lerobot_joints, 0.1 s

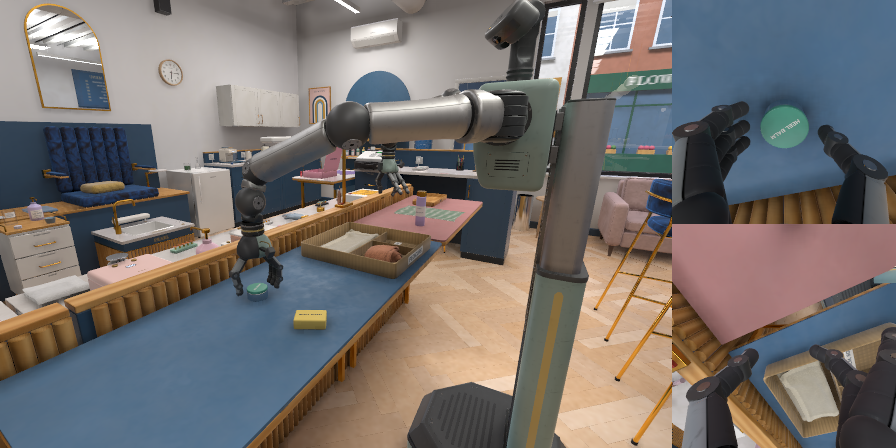R joints 116 43 -124 102 -71 15 -12, 541 -272 185, 1 1 -100, -93 38 0, 59, tips 0 -39 145, 23 102 129, 0 37 146, -23 103 129. L joints 90 44 -123 51 -64 19 -10, 605 504 36, -2 1 -100, 37 93 1, 80, tips 0 50 145, 23 -47 146, 0 -48 146, -23 -48 146. Torso joints 817. Base. Camera 0 1100 437, 49 -83 -27, -86 -51 0
{"right_j1.pos": 115.7, "right_j2.pos": 42.9, "right_j3.pos": -123.5, "right_j4.pos": 101.8, "right_j5.pos": -70.6, "right_j6.pos": 14.8, "right_j7.pos": -11.8, "right_grip.pos": 47, "right_thumb_x.pos": 0.0, "right_thumb_y.pos": -39.2, "right_thumb_z.pos": 144.8, "right_index_x.pos": 23.0, "right_index_y.pos": 102.2, "right_index_z.pos": 129.3, "right_middle_x.pos": 0.0, "right_middle_y.pos": 37.4, "right_middle_z.pos": 146.5, "right_ring_x.pos": -23.0, "right_ring_y.pos": 103.1, "right_ring_z.pos": 128.8, "left_j1.pos": 89.8, "left_j2.pos": 43.7, "left_j3.pos": -122.8, "left_j4.pos": 51.2, "left_j5.pos": -63.9, "left_j6.pos": 19.2, "left_j7.pos": -9.9, "left_grip.pos": 63, "left_thumb_x.pos": 0.0, "left_thumb_y.pos": 49.7, "left_thumb_z.pos": 145.2, "left_index_x.pos": 23.0, "left_index_y.pos": -47.5, "left_index_z.pos": 146.5, "left_middle_x.pos": 0.0, "left_middle_y.pos": -47.6, "left_middle_z.pos": 146.4, "left_ring_x.pos": -23.0, "left_ring_y.pos": -48.3, "left_ring_z.pos": 146.5, "t1.pos": 817.5, "forward.pos": 0.0, "left.pos": 0.0, "turn_left.pos": 0.0}

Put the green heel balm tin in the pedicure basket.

{"right_j1.pos": 115.7, "right_j2.pos": 42.9, "right_j3.pos": -123.5, "right_j4.pos": 101.8, "right_j5.pos": -70.6, "right_j6.pos": 14.7, "right_j7.pos": -11.8, "right_grip.pos": 48, "right_thumb_x.pos": 0.0, "right_thumb_y.pos": -40.1, "right_thumb_z.pos": 144.8, "right_index_x.pos": 23.0, "right_index_y.pos": 102.5, "right_index_z.pos": 129.1, "right_middle_x.pos": 0.0, "right_middle_y.pos": 37.6, "right_middle_z.pos": 146.5, "right_ring_x.pos": -23.0, "right_ring_y.pos": 102.5, "right_ring_z.pos": 129.3, "left_j1.pos": 87.8, "left_j2.pos": 43.0, "left_j3.pos": -122.6, "left_j4.pos": 49.7, "left_j5.pos": -62.3, "left_j6.pos": 19.3, "left_j7.pos": -9.9, "left_grip.pos": 63, "left_thumb_x.pos": 0.0, "left_thumb_y.pos": 49.7, "left_thumb_z.pos": 145.2, "left_index_x.pos": 23.0, "left_index_y.pos": -48.7, "left_index_z.pos": 146.5, "left_middle_x.pos": 0.0, "left_middle_y.pos": -48.7, "left_middle_z.pos": 146.4, "left_ring_x.pos": -23.0, "left_ring_y.pos": -48.4, "left_ring_z.pos": 146.4, "t1.pos": 817.6, "forward.pos": 0.0, "left.pos": 0.0, "turn_left.pos": 0.0}
